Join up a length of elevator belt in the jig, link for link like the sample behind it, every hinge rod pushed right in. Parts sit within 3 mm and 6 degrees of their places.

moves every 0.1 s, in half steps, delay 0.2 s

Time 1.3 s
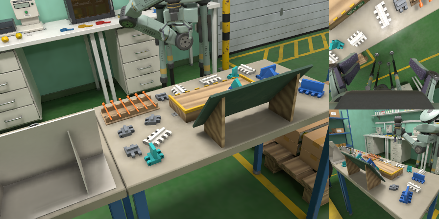C531 R504599579500600500400500509120e442577631

B522470521
B525467523
B526464524
B528462526
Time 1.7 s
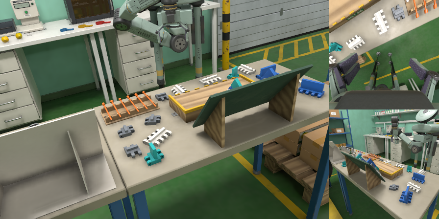C531 R500599571500600500400500504120e434577619

B530460528
B532458529
B533456530
B533455531
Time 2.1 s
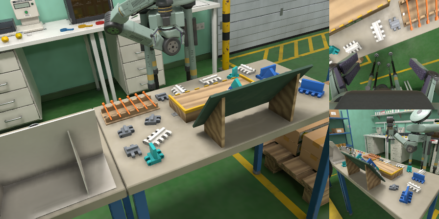C531 R494599559500600500400500496120e425577602

B534454532
B534455532
B534455532
B535454532
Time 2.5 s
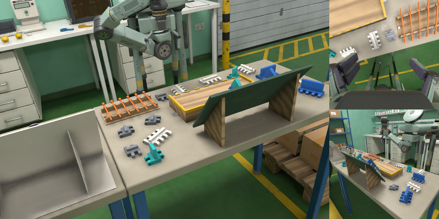C531 R488599545500600500401500487120e416577582

B534455531
B533455531
B532456530
B531458529
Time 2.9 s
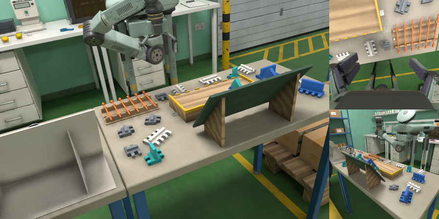C531 R484599530500600500403500478120e409577560

B530460527
B528463526
B526465524
B524468523
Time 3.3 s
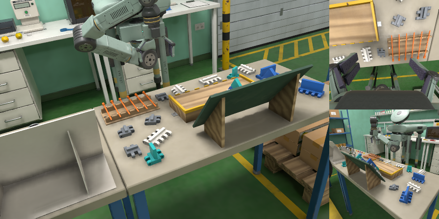C531 R482599517500600500405500470120e404577541

B522470521
B519473518
B517476516
B514480514
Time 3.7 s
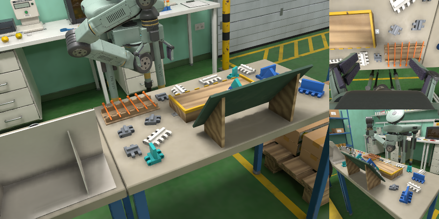C531 R481599507500600500407500464120e401577526

B512484511
B509488508
B506492506
B503496503
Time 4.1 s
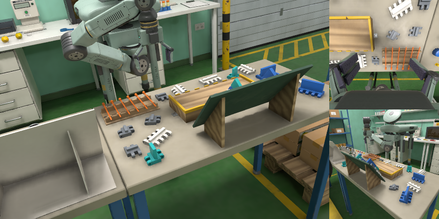C531 R480599502500600500408500461120e400577518

hold
hold
hold
R497504497500500500460
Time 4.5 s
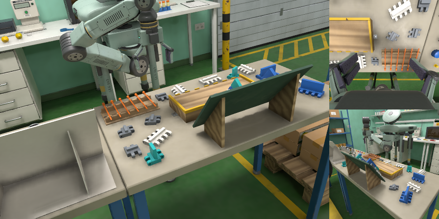C531 R480599501500600500408500461120e400577516

R481518485500500500460
R461536468500502500460
R442556453500502500460
R434568445500502500460e445544522
R429576441500502500460e443532537
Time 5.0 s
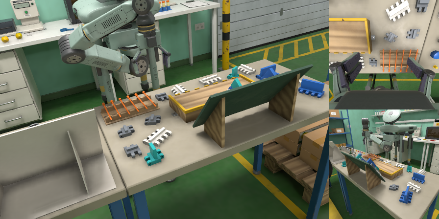C531 R475604496500600500408500461104e395584516

R430574443500502500460e450530535
R432576443500502500460e456522538
R431580442499504501460e460526533
R432578446e465538522
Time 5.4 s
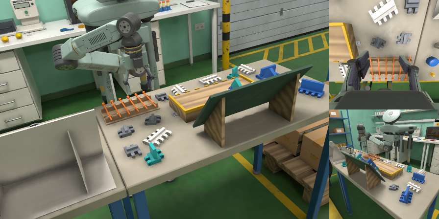C531 R461620485500600501407501463068e384591523

R438578449497502500500e471548513
R454572461
R473558477
R490532490
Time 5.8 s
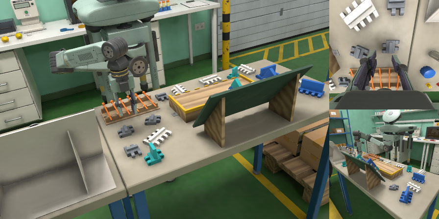C531 R448636473500600500407500464033e378599527

R497512497
hold
R500500500
R500502500
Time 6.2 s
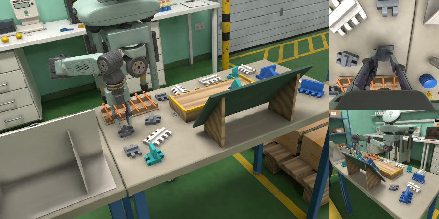C531 R445642472500600500407500464032e377602527

R500510500
R503520500500502500500
R503524500
R503522500
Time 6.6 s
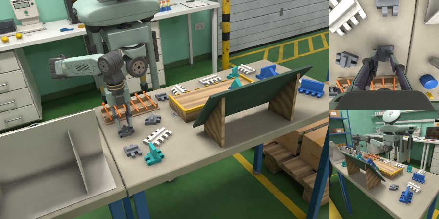C531 R446644472500600500406500465032e377603527

R500514500
R500508500
hold
hold
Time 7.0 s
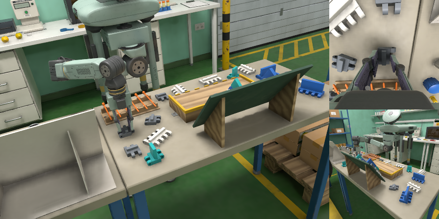C531 R446647472500600500406500465032e376604527

R500500500500500500468
hold
hold
hold
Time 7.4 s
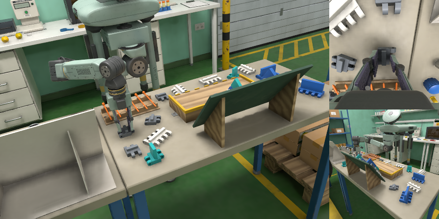C531 R446648472500600500406500465026e376604527

hold
hold
hold
hold
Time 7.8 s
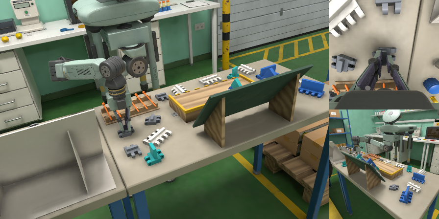C531 R446648472500600500406500465011e376604527

R500496500
R503480500
R509460503
R531454511
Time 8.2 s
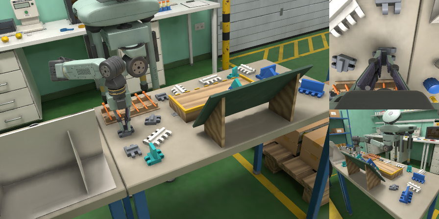C531 R446646471500600500406500465011e377604527

R558456517
R583464524501498501500
R591466526
R597468529501496499500
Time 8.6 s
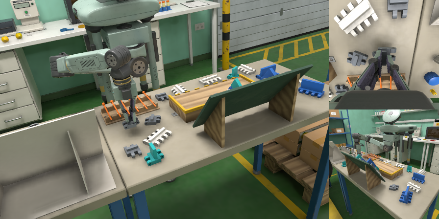C531 R456637475499600500406499465011e382597522

R597470529e557462461
R598474530
R598474530499498499500
R601478530
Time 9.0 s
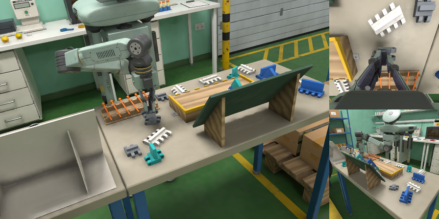C531 R476631481500600500407500463011e394590513

R598482528501498499500
R600486529501498499500e583488457
R600490529e585502454
R588496526499498499500e577502463
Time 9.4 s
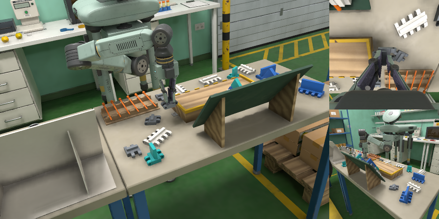C531 R497627487499600501408500462011e411585505

R575504522
R546520513
R521530507
R506524503
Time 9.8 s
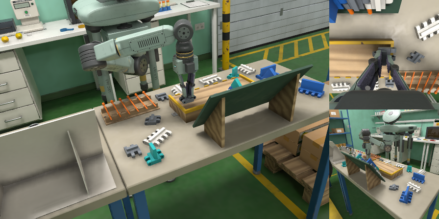C531 R512628492499600500408499461011e424585499

R501510501
R500502500500498500500
hold
hold
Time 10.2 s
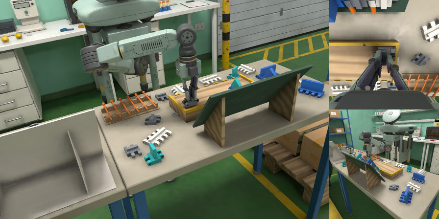C531 R513631492500600500408500461011e424586498

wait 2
R501504499
R500508500
R499510501
R499512501
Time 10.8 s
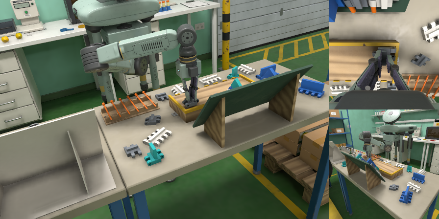C531 R513632492500600500408500460011e424586498

R500512500
R500512500
R500510500
R500510500
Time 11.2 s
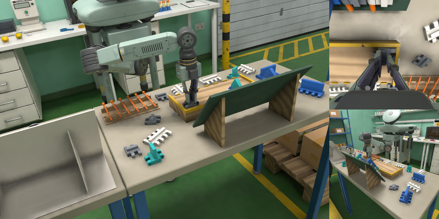C531 R513635492500600500408500460011e424588498

R500510500
hold
hold
R501502499
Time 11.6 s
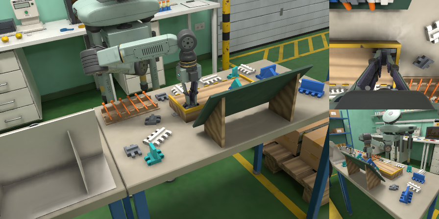C531 R513636492500600500408500460011e424588497

hold
R500502500500500500521
R500502500
hold
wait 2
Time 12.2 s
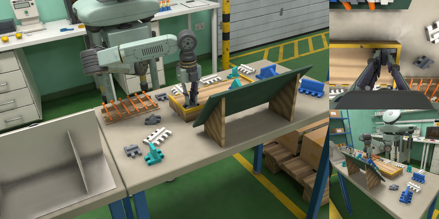C531 R513637492500600500408500460022e424588497

hold
R500496500
R497478500
R491460497500504500500
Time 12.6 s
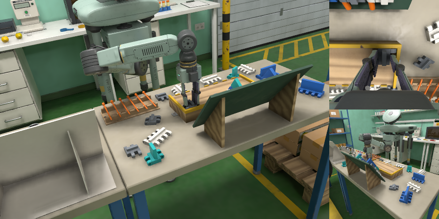C531 R513637492500600500408500460032e424588497

R471460486500516500500
R450476474500528500500
R430494460500544500500e440490531
R420504454500558500500e434490537
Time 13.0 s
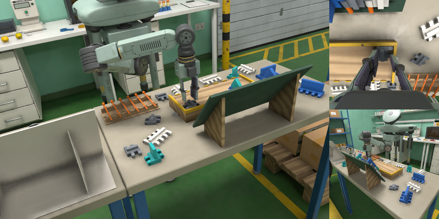C531 R509630491500600500406500467032e420586500

R420512442500566500500e441512524
R425516431500568500500e452532509
R436522422501564501500e466526506
R440526418501564501500
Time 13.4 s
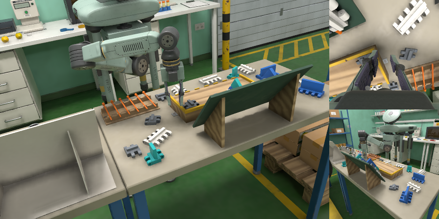C531 R494631480500600500400500508032e407588505

R443528418499562501500
R446530423499556501500
R463534446499536501500
R479536466500520500500
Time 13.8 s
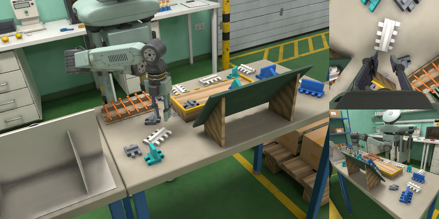C531 R482636463500600501413500550032e403590506

R493524487
hold
hold
hold
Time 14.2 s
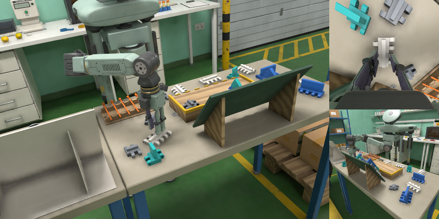C531 R477642457500600501421500561032e402592506

R503510500
R503522500497498500500
R503526500
R501522501
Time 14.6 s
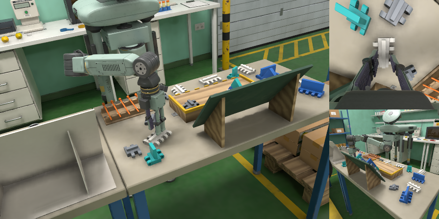C531 R478643457500600500421500561032e402593506

R501516501
R500508500500500500468
hold
hold
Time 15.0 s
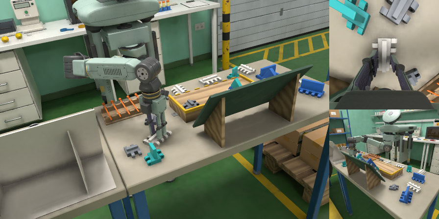C531 R478647457500600499420500560032e402595505

hold
hold
hold
hold
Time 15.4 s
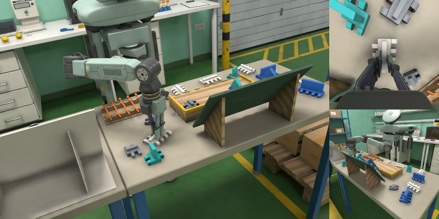C531 R478647457500600499420500560012e402595505

hold
R500496500
R503478503
R504458510500498500500
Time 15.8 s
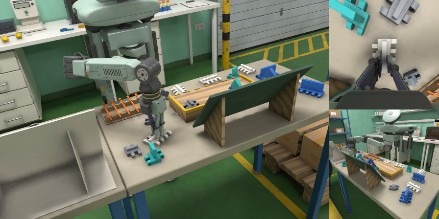C531 R478647457500600499420500560011e402595505

R515446531500486500500
R525444555500474500500
R535444573500460500500
R540446580501454501500
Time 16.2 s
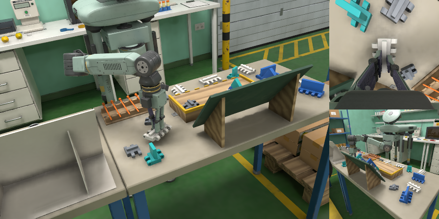C531 R480639461500600499417501555011e402590507

R543454585501448501500
R547462592503444500500
R547474592503444500500
R550482592503442500500e529492487
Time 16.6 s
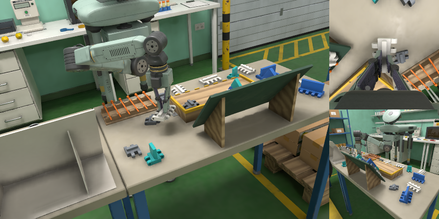C531 R488628478500600499403500524011e405587507

R553490595501442501500
R553496595501442499500
R546506583501450499500
R540514568503460500500
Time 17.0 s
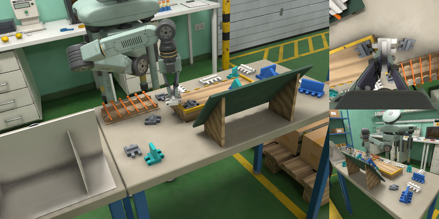C531 R498625498499600499401499484011e412586504

R528526543501478501500
R516534518500490500500
R506526503501498499500
hold
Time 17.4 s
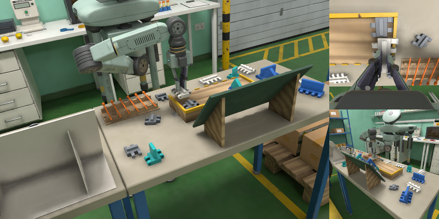C531 R505629510499600499408499461011e418587500

hold
hold
hold
R500502497
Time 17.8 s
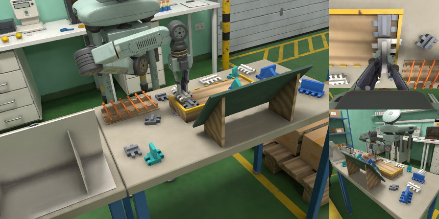C531 R506631510500600500408500460011e418588500

R500504497499500499500
R500508500
R500510500
R500512500
R501510499
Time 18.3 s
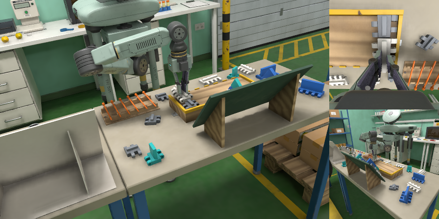C531 R506633510501600499408500460011e417589499

R500510500
R500512500
R500512500
R500508500
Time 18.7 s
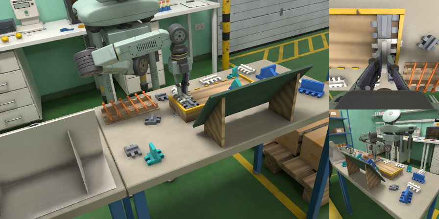C531 R506635510501600500408500460011e417590499

hold
hold
R500502500500500500521
hold
hold
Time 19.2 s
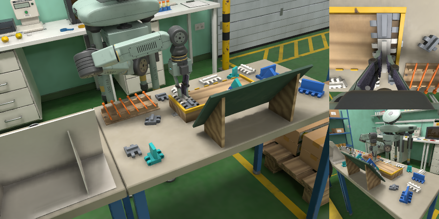C531 R506636510501600500408500460011e417591499

hold
hold
hold
R500496500
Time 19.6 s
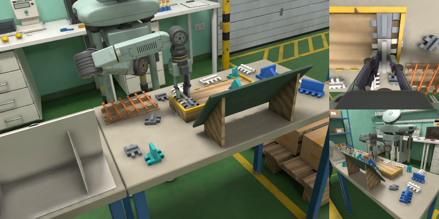C531 R506636510501600500408500460033e417591499

R497474497
R493456490500504500500
R475460468500518500500e478480520
R456478442499534501500
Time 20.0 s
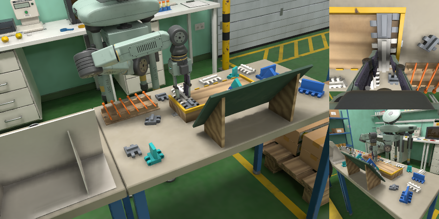C531 R505633509501600500408500461032e417589500

R442494419500550500500
R434500409500560500500
R430504405501564501500
R432506407501564501500
